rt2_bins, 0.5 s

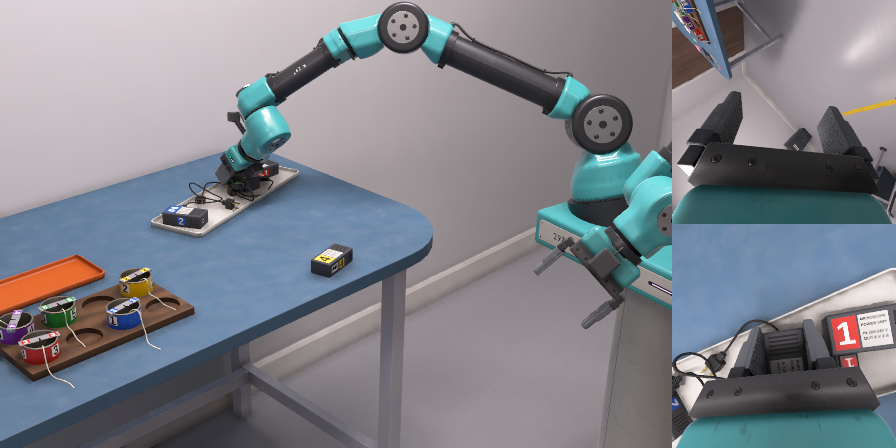R 631 -765 39, 18 -66 -73, -97 -24 -3, 45. L 607 269 182, 62 -35 -70, -28 73 -62, 94. Camera 1597 1136 875, -50 -76 -41, -83 55 0

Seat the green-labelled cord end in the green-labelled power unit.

0 106 117 128 128 128 128 161 128 128 128 128 128 128 0
